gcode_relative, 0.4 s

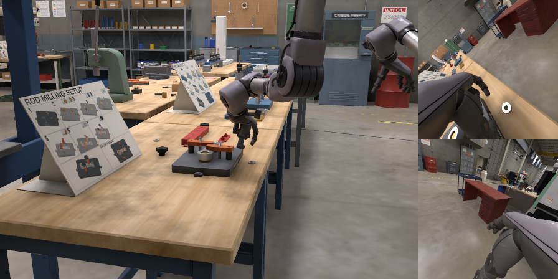R 419 -300 241, 34 -7 -94, -2 -100 7, 96, tips 15 -12 123, 26 105 124, 5 106 125, -16 106 122, -40 102 103. L 443 228 61, 10 2 -99, -73 68 -7, 32, tips 15 -16 110, 24 -81 117, 5 -43 74, -11 -40 66, -27 -38 60. Base. Camera -838 726 440, 93 -27 -25, -28 -96 0

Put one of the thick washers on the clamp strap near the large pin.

T2 G91 G1 X0.4 Y-15.5 Z-27.7 A-0.5 B4.5 C-2.5 S22.4
T2 M100 (thumb) 0.0 -1.5 0.1
T2 M100 (index) -0.4 5.3 -2.7
